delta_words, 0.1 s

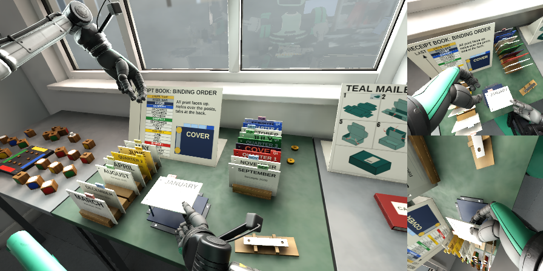R -85 418 300, -46 5 89, 11 99 0, 0, tips 15 40 124, 23 54 125, 6 53 125, -10 43 56, -22 42 51. L -207 180 500, 29 76 -58, -30 -50 -81, 16, tips 15 -32 125, 24 -63 126, 6 -62 125, -10 -40 65, -22 -39 60. Base. Head 30 24. Camera 1256, -5 55 83, 100 9 0

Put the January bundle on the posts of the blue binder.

R right 1 down 1 away 1t502519492i498490496m499491495r500499500l501500500 L right 0 open 1i500500500m500500500r500500500l501500499
